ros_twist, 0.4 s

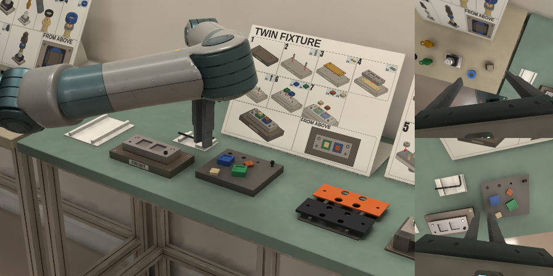R 338 -552 82, 0 1 -100, -68 -73 -1, 22. L 672 36 284, 0 0 -100, 0 -100 0, 128. Camera -1098 -820 817, 88 16 -45, 17 -98 -1

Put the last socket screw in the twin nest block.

right_twist: {linear: {x: 0.013, y: -0.170, z: -0.007}, angular: {x: 0.00, y: 0.00, z: 1.59}}
right_gripper: {position: 0.022}
left_twist: {linear: {x: 0.000, y: 0.000, z: 0.000}, angular: {x: 0.00, y: 0.00, z: 0.00}}
left_gripper: {position: 0.128}
